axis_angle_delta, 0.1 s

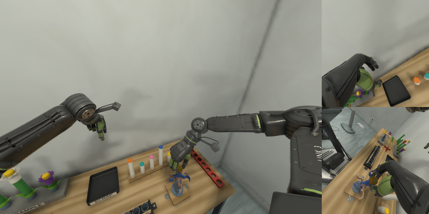R 373 -252 194, -2 -2 -100, -3 100 -1, 22, tips 16 30 124, 24 67 125, 6 65 125, -10 43 56, -22 42 51. L 588 54 331, 0 0 -100, -100 0 0, 36, tips 15 -21 124, 24 -72 125, 6 -73 125, -10 -40 66, -21 -39 60. Base. Camera 108 -39 670, 83 -36 -44, -40 -92 0

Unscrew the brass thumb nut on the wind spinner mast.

right position: 0.0 0.1 0.0; rotation: 0.02 0.01 1.00 26.4; gripper: 0.7; thumb: -0.2 1.6 -0.5; index: -0.1 -0.8 -0.2; middle: 0.0 -0.9 -0.4; ring: 0.0 0.0 0.0; little: 0.1 -0.1 0.1
left position: 0.0 0.0 0.0; rotation: -0.05 0.99 -0.16 0.1; gripper: 3.6; thumb: 0.0 0.0 0.0; index: 0.0 0.0 0.0; middle: 0.1 0.0 0.0; ring: 0.0 -0.1 0.0; little: 0.0 0.0 0.0
